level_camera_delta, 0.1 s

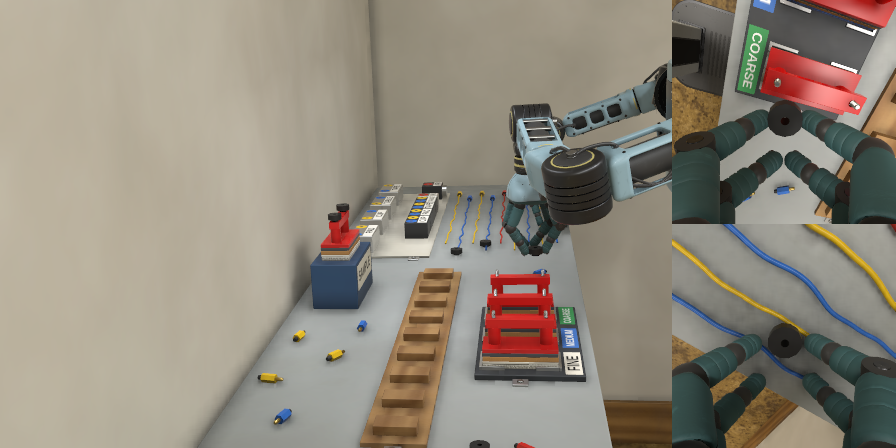R 495 576 2248, 0 100 0, -44 0 90, 32, tips 19 -25 131, 19 24 131, -19 24 131, -19 -24 131. L 326 463 1644, 0 100 0, -100 0 -10, 21, tips 18 19 131, 19 -18 131, -19 -9 128, -19 8 128. Base. Camera 596, -2 24 97, 100 6 0

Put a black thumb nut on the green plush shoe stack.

R500504500500500500502t500499500i500502500m500502500r500498500 L500500500500500500485t500496499i500507498m500497501r500503501 B500500500
